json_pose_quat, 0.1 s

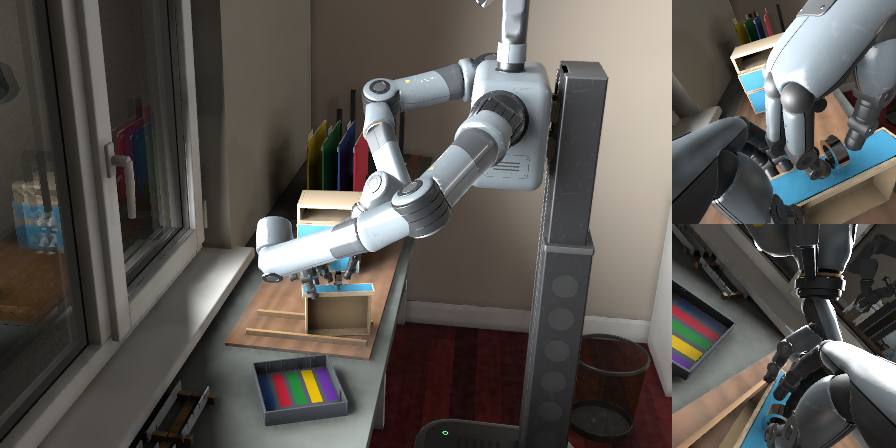R 402 243 165, 0 0 -100, 95 32 0, 24, tips 17 26 123, 25 67 124, 6 67 124, -13 40 66. L 460 254 130, -34 -9 -94, -26 97 0, 35, tips 17 -20 124, 26 -72 124, 6 -71 124, -14 -43 57. Base. Camera 99 1905 967, 17 -91 -37, -98 -18 1
{"right": {"position": [0.402, 0.243, 0.165], "rotation": [0.001, 0.585, 0.811, -0.001], "gripper": 0.024, "thumb": [0.017, 0.026, 0.123], "index": [0.025, 0.067, 0.124], "middle": [0.006, 0.067, 0.124], "ring": [-0.013, 0.040, 0.066]}, "left": {"position": [0.460, 0.254, 0.130], "rotation": [0.178, 0.128, -0.975, 0.025], "gripper": 0.035, "thumb": [0.017, -0.020, 0.124], "index": [0.026, -0.072, 0.124], "middle": [0.006, -0.071, 0.124], "ring": [-0.014, -0.043, 0.057]}, "base": [0.000, 0.000, 0.000]}

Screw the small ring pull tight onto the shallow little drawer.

{"right": {"position": [0.402, 0.244, 0.165], "gripper": 0.023, "thumb": [0.017, 0.028, 0.123], "index": [0.025, 0.065, 0.124], "middle": [0.006, 0.065, 0.125], "ring": [-0.013, 0.040, 0.067]}, "left": {"position": [0.460, 0.254, 0.131], "rotation": [0.178, 0.127, -0.975, 0.026], "gripper": 0.020, "thumb": [0.021, -0.058, 0.111], "index": [0.025, -0.054, 0.119], "middle": [0.005, -0.053, 0.117], "ring": [-0.013, -0.042, 0.057]}}
